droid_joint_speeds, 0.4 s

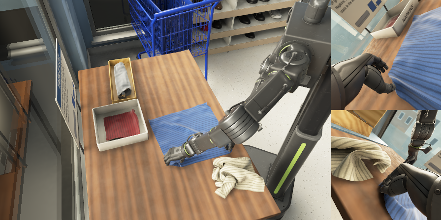R joints 13 -6 -86 79 -9 -37 37, 202 281 818, 0 29 -96, 46 85 26, 0, tips 12 31 105, 16 41 105, 3 40 106, -10 38 102, -23 40 92. L joints 83 73 -144 98 -10 -29 125, 409 452 836, 3 0 -100, -97 -25 -3, 42, tips 13 -12 104, 18 -67 105, 3 -66 105, -10 -67 102, -23 -69 92. Torso joints 841. Base. Camera 133 1059 1906, 31 -60 -74, -90 -43 -3

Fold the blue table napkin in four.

[0.00, 0.00, 0.00, 0.01, 0.00, -0.01, 0.00, 0.99, 0.000, 0.000, 0.000, 0.000, 0.000, 0.000, 0.000, 0.000, 0.000, 0.000, 0.000, 0.000, 0.000, 0.000, 0.000, -0.27, -0.04, 0.23, -0.09, -0.04, -0.03, 0.07, 0.48, 0.000, 0.000, 0.000, 0.000, 0.000, 0.000, 0.000, 0.000, 0.000, 0.000, 0.000, 0.000, 0.000, 0.000, 0.000, -0.002, 0.000, 0.000, 0.000]
